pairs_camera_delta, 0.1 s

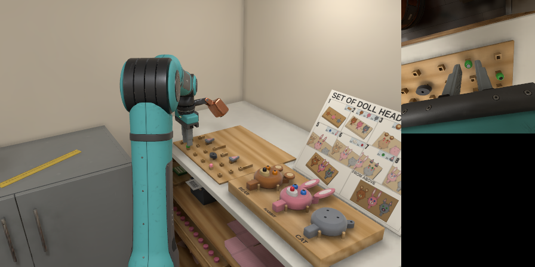R -50 29 1442, 3 91 41, -48 -35 81, 26. Base. Camera 666, -3 -91 -41

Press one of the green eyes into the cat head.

position x=+0 y=+11 z=+5 | base forward=+0 left=+0 turn_left=+0.0
